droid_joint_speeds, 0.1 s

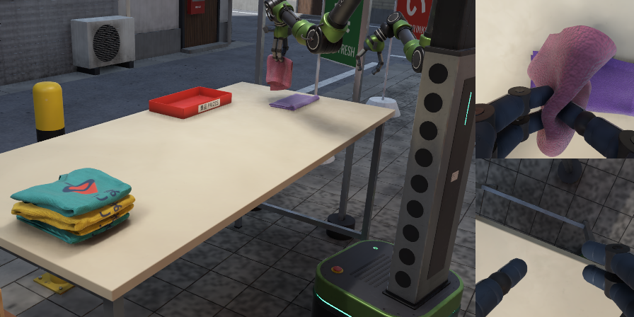R joints 36 -1 114 45 -92 114, 461 -379 147, 15 4 -99, -77 -63 -14, 47, tips 0 -33 146, 12 31 147, -12 31 147. L joints -15 32 79 33 -88 127, 645 4 201, -1 0 -100, 28 -96 -1, 2, tips 0 10 143, 12 -9 145, -12 -9 145. Torso joints 694. Base. Camera -895 1722 603, 67 -65 -35, -68 -73 4

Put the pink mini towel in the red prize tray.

[0.00, 0.00, 0.00, 0.00, 0.00, 0.00, 0.63, 0.000, 0.000, 0.000, 0.000, 0.000, 0.000, 0.000, 0.000, 0.000, 0.16, 0.23, -0.39, 0.07, 0.08, -0.24, 1.00, 0.000, 0.000, 0.000, 0.000, 0.000, 0.000, 0.000, 0.000, 0.000, 0.000, 0.000, 0.000, 0.00]
